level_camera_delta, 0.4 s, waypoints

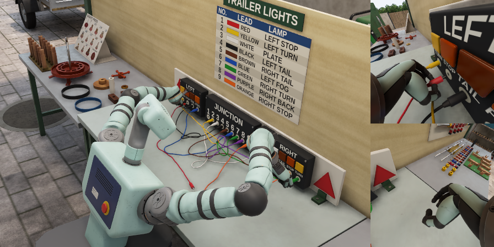R 342 926 1195, 11 89 43, 66 26 -70, 11, tips 14 23 90, 14 56 91, 5 36 62. L -15 1074 2054, 49 82 28, 55 -5 -83, 2, tips 14 -27 90, 16 -46 92, 6 -38 53. Base. Camera 1918, 0 50 87, 100 0 0

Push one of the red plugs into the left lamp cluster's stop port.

R500500501500500500501t500499500i500500500m500500500 L507500505500500500498t503481490i504517488m500500500 B500500500
